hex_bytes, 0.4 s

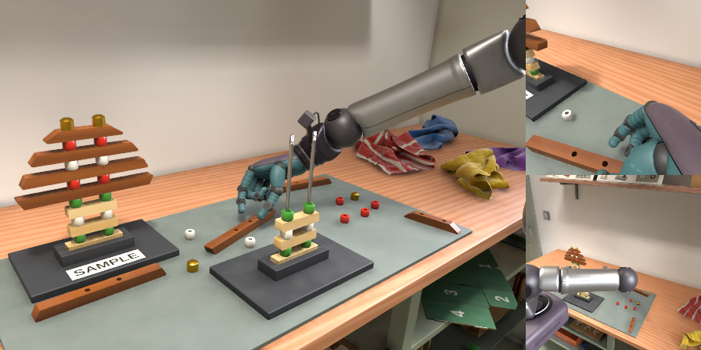R -6 349 781, -33 80 -51, -84 0 54, 17, tips 15 25 125, 15 69 126, 7 44 74, -10 40 66, -22 39 60. Base. Camera 394, 1 33 94, 100 -4 0

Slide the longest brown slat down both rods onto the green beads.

7D87F88BA800800800D43800800800800800800800800800800800800800800800800800800
